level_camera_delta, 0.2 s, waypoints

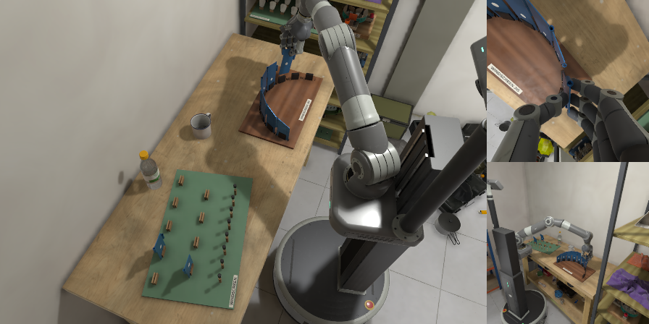R 213 1139 1358, -19 98 5, -37 -12 92, 0, tips 0 -10 175, 30 8 178, 0 10 178, -30 10 177. Base. Camera 1338, 0 83 55, 100 0 0

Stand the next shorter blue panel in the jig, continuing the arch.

R500504500501500501500t500516492i500493497m500490496r500492497 B500500500
